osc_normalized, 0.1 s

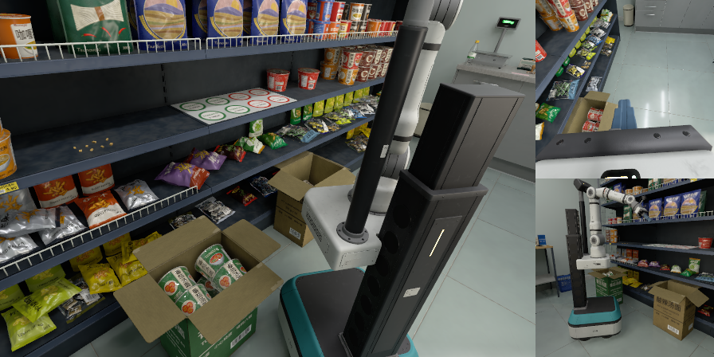R 471 -304 1092, 53 -51 -67, -69 -73 1, 0. Base. Camera -624 585 1330, 81 -25 -52, -25 -96 8

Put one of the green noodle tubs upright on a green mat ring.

[0.011, 0.034, -0.025, 0.011, 0.009, 0.014, 0.60, 0.000, 0.000, 0.000]
